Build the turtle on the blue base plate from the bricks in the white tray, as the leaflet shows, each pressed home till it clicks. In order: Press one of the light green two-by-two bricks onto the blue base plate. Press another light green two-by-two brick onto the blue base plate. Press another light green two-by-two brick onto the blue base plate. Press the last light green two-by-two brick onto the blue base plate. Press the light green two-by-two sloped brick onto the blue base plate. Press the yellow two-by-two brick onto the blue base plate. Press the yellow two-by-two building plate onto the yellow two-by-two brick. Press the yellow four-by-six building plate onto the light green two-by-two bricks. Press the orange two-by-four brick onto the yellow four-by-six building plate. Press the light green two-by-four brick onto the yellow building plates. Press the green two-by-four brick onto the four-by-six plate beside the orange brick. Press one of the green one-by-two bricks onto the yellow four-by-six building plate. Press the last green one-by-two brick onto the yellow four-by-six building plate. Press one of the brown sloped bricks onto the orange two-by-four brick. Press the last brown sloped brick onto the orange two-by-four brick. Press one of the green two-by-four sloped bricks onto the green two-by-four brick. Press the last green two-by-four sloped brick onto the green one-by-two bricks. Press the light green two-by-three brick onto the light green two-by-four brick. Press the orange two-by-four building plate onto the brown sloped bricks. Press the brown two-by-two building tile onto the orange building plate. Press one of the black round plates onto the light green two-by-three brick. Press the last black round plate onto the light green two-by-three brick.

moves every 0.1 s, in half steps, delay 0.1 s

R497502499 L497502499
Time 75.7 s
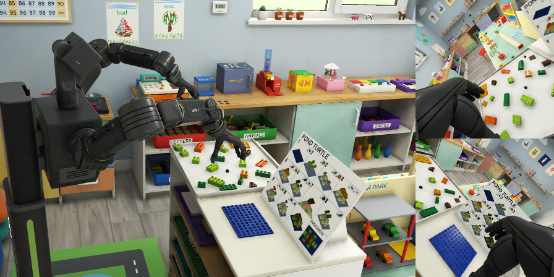C523 R521655582500600500589500545081t513490603i518589604m503590605r489590602l476588586e461598508 L484649691500600500411500454081t513510603i518411604m503410605r489410602l476412586e393607711

R491508473500504500500
R479518431500512500500
R466528395500518500500 L497500499
R458532379500522500500e435572403
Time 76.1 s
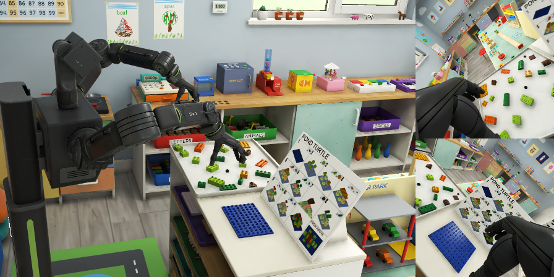C523 R520657576500600500591500542081t513490603i518589604m503590605r489590602l476588586e460600504 L484649691500600500411500455081t513510603i518411604m503410605r489410602l476412586e393607711

R449536380500522500500e422566415
R445536384498522501500e403534436
R442536388496522502500e385498456
R437536387496524502500
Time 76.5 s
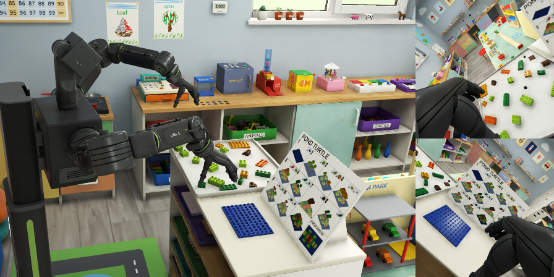C523 R512662556501600501595499530081t513490603i518589604m503590605r489590602l476588586e447611489 L484649691500600500411500455081t513510603i518411604m503410605r489410602l476412586e393607711

R431536388496524502500
R428536391498524501500
R425534394498524501500
R422534398499524503500e372512498
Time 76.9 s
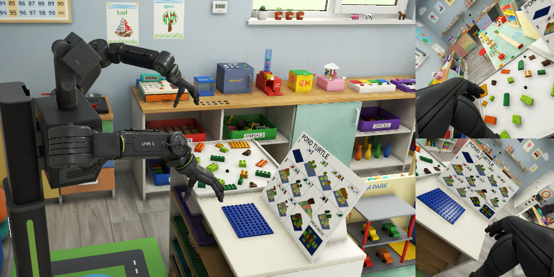C523 R501668538501600500598499518081t513490603i518589604m503590605r489590602l476588586e425607486 L484649691500600500411500455081t513510603i518411604m503410605r489410602l476412586e393607711

R435528420499520503500e398530494 L498502501
R459518452e439530492
hold
hold
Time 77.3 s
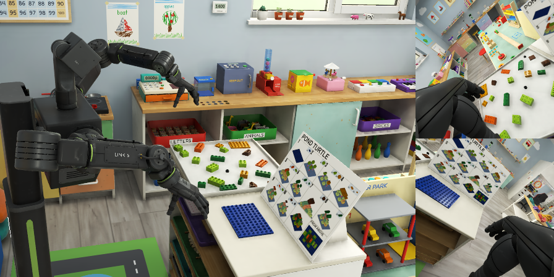C523 R492672525500600500600500508081t513490603i518589604m503590605r489590602l476588586e407610485 L484649691500600500411500455081t513510603i518411604m503410605r489410602l476412586e393607711

hold
hold
hold
hold
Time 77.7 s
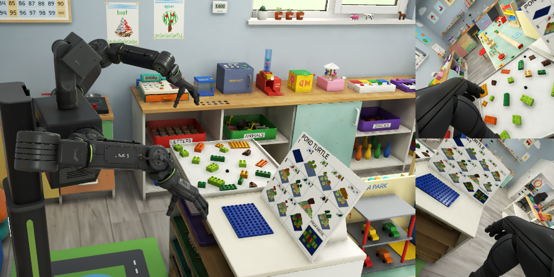C523 R492672525500600500600500507081t513490603i518589604m503590605r489590602l476588586e406610485 L484649691500600500411500454081t513510603i518411604m503410605r489410602l476412586e393607711

R498500501
R498492501e500490500 L498504501e501492502
R498484501e500482500 Le501486502
R497474499e500470500 Le502480504
R497466499e500462500 Le502474506
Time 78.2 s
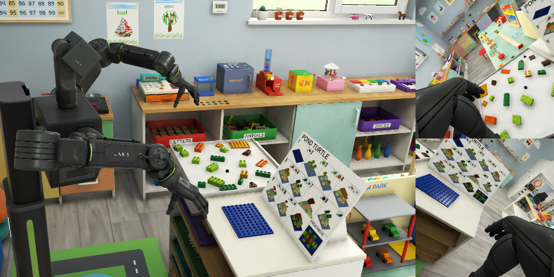C523 R492671525499600500600501507081t513490603i518589604m503590605r489590602l476588586e406609485 L484649691500600500411500455081t513510603i518411604m503410605r489410602l476412586e394606711

R497460499e500456500 Le505470507
R498456501e500452500 Le505468507
R498454501e500450500 Le505466507
R498454501e500452500 Le504468505
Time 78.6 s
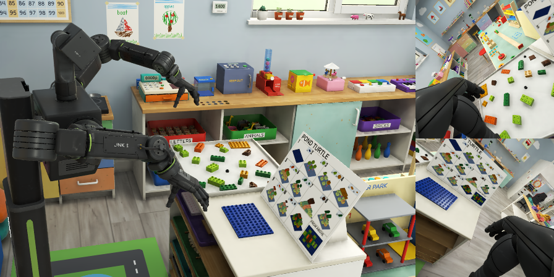C523 R491664525499600500600501507081t513490603i518589604m503590605r489590602l476588586e406602485 L484649691500600500411500454081t513510603i518411604m503410605r489410602l476412586e394602712

R498458501e498456501 L497500499e504470505
R498464501e498462501 Le504474505
R498472501e498470501 Le503478503
R497482499e498478501
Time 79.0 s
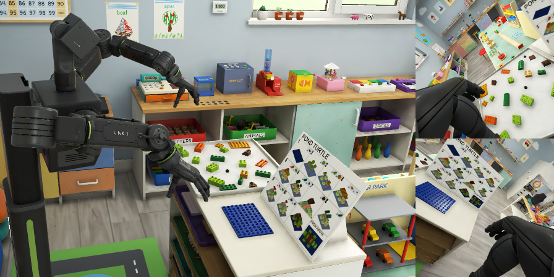C523 R492657525499600500600501507081t513490603i518589604m503590605r489590602l476588586e406595485 L484649691500600500411500454081t513510603i518411604m503410605r489410602l476412586e395597713

hold
hold
hold
hold
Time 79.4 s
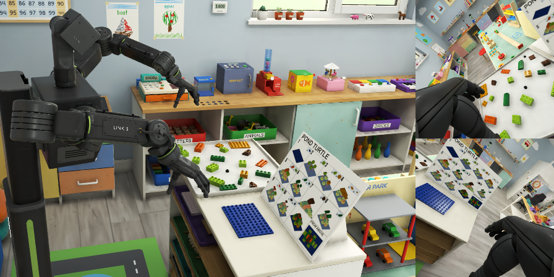C523 R492654525499600500600501507081t513490603i518589604m503590605r489590602l476588586e406592485 L484649691500600500411500455081t513510603i518411604m503410605r489410602l476412586e395595713

B501500495
B504500485
B508500473
B511500461
B514501450
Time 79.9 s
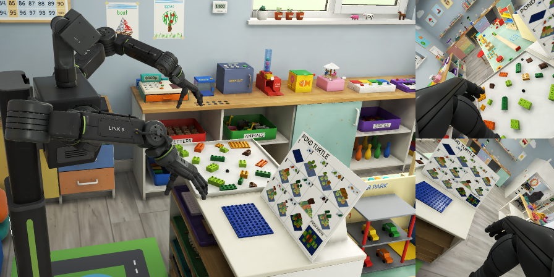C523 R490654522500600500600500504081t513490603i518589604m503590605r489590602l476588586e403592485 L488649688500600500410500457081t513510603i518411604m503410605r489410602l476412586e402595713

B517501440
B519500432
B520499426
B522500423
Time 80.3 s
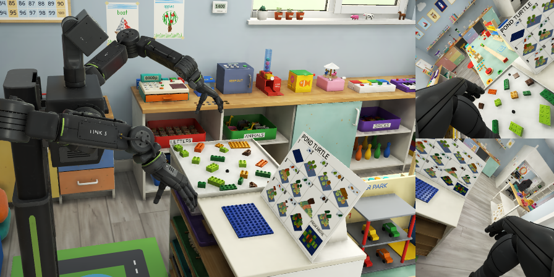C523 R484654509499600500599500489081t513490603i518589604m503590605r489590602l476588586e391592485 L507649674500600500404500472081t513510603i518411604m503410605r489410602l476412586e428595711

B522500421
B522500421
B521499424
B520500429
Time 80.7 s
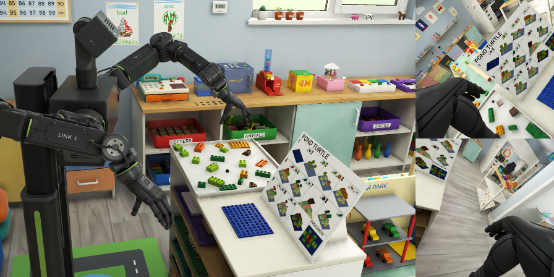C523 R469654489499600500593501464081t513490603i518589604m503590605r489590602l476588586e374592489 L533649642500600500400500497081t513510603i518411604m503410605r489410602l476412586e462595700

R498502501 B518500436
B516500444
B513500454
B509500465
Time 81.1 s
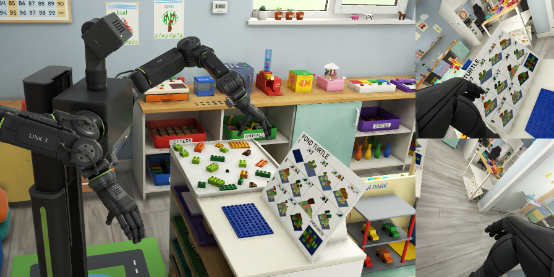C523 R455654477499600500585501447081t513490603i518589604m503590605r489590602l476588586e362592495 L547649615500600500401500516081t513510603i518411604m503410605r489410602l476412586e489595685

B506500477
B503500490
hold
hold
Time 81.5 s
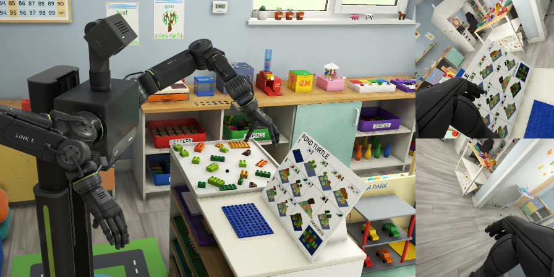C523 R448654473500600500580501440081t513490603i518589604m503590605r489590602l476588586e357592498 L551649603500600500403500524081t513510603i518411604m503410605r489410602l476412586e498595678

B500500500
Li501500500r500506501l500501500
Lm501500500r500528499l501515506
Li502500500r501552479l504541500
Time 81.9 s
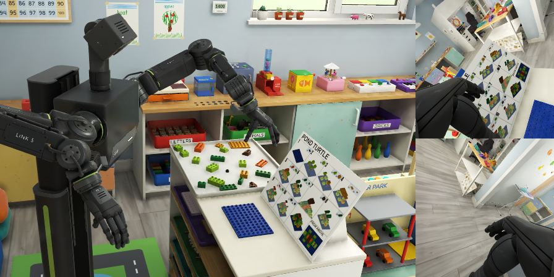C523 R448654473499600500580501440081t513490603i518589604m503590605r489590602l476588586e357592498 L551649604500600500403500524081t513510603i518411604m503410605r489411602l476413586e498595678

Lm502500500r502547457l506552479
Lr500526459l504537462
Lr500504476l501514466
Lr500500492l500500482
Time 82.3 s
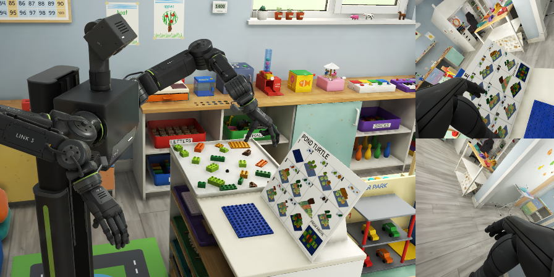C523 R448654473499600500580501440081t513490603i518589604m503590605r489590602l476588586e357592498 L551649604500600500403500524081t513510603i520411604m505410605r491467565l482467569e498595678

Lr501500496l500500494
L496506512498500501500t500495501i500508501m500505500l501500498
L497516536494500500500t500490501i500513501m500511500
L495528567490500502500t500488501i500514500m500512500
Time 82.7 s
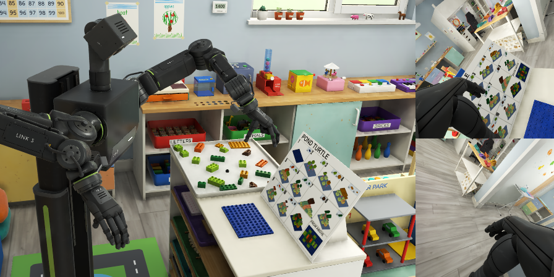C523 R448654473499600500580501440081t513490603i518589604m503590605r489590602l476588586e357592498 L551649604500600500403500524081t513509604i520413605m505412605r492466556l482467551e498595679

L493540594484498504500t500487500i500511500m500512500
L489548612483498505500t500488500i500505500m500511500
L485554618483498505500t500495500i500505500m500505500e428564605
L480556620483498505500t500496500m500505500e419566598
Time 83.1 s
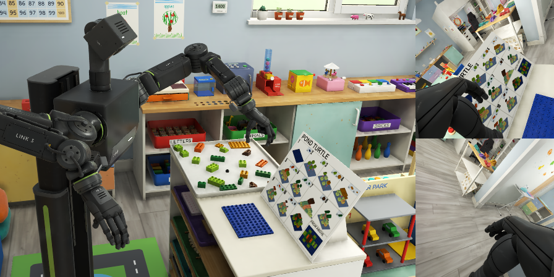C523 R448654473499600500580501440081t513490603i518589604m503590605r489590602l476588586e357592498 L550654614498600494403500523057t513496605i520428605m505425605r492466556l482467550e492603692

L475556620482500503500t500490500i500505500m500504500r500500499l500500499
L472556617482500503500t500499500i500501500m500502500r500500499
L466558618484498504500t500501500r499500500
L462558615486498503500t500503500r500500501
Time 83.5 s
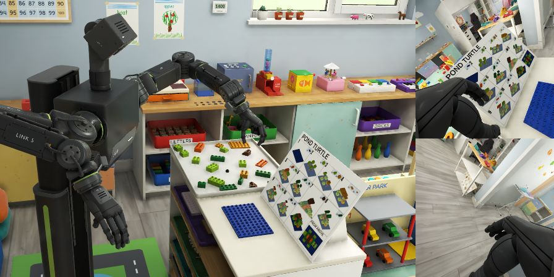C523 R448654473500600500580501440081t513490603i518589604m503590605r489590602l476588586e357592498 L546664637496598482403500523041t513486605i520433605m505432605r492466555l482467550e477615708

L457558612486498503500i500499500l500500501
L452558610486500503500
L447558608488500503500
L441560606489498505500
